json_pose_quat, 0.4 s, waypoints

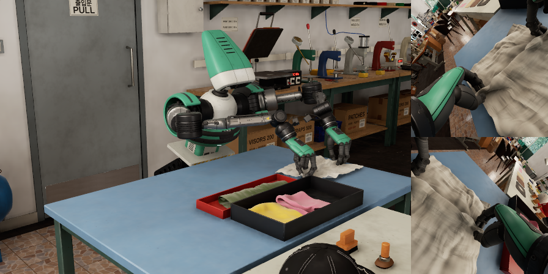R 652 -74 14, 1 1 -100, 99 17 1, 11, tips 15 35 123, 23 60 124, 6 62 124, -10 41 59, -22 40 53. L 646 142 14, 1 -2 -100, -99 15 -1, 9, tips 16 -36 123, 23 -60 125, 6 -61 124, -10 -41 60, -22 -40 54. Base. Camera 1668 -1438 555, -73 64 -23, 66 75 -1
{"right": {"position": [0.652, -0.074, 0.014], "rotation": [0.000, -0.646, -0.764, -0.005], "gripper": 0.011, "thumb": [0.015, 0.035, 0.123], "index": [0.023, 0.060, 0.124], "middle": [0.006, 0.062, 0.124], "ring": [-0.010, 0.041, 0.059], "little": [-0.022, 0.040, 0.053]}, "left": {"position": [0.646, 0.142, 0.014], "rotation": [0.004, 0.654, -0.757, 0.008], "gripper": 0.009, "thumb": [0.016, -0.036, 0.123], "index": [0.023, -0.060, 0.125], "middle": [0.006, -0.061, 0.124], "ring": [-0.010, -0.041, 0.060], "little": [-0.022, -0.040, 0.054]}, "base": [0.000, 0.000, 0.000]}

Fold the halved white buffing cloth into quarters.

{"right": {"position": [0.652, -0.074, 0.008], "rotation": [0.002, -0.642, -0.767, -0.002], "gripper": 0.015, "thumb": [0.015, 0.035, 0.124], "index": [0.023, 0.062, 0.125], "middle": [0.006, 0.063, 0.125], "ring": [-0.010, 0.040, 0.066], "little": [-0.022, 0.039, 0.059]}, "left": {"position": [0.646, 0.142, 0.010], "rotation": [0.004, 0.652, -0.758, 0.007], "gripper": 0.011, "thumb": [0.015, -0.037, 0.123], "middle": [0.006, -0.060, 0.125], "ring": [-0.010, -0.040, 0.066], "little": [-0.021, -0.040, 0.058]}}
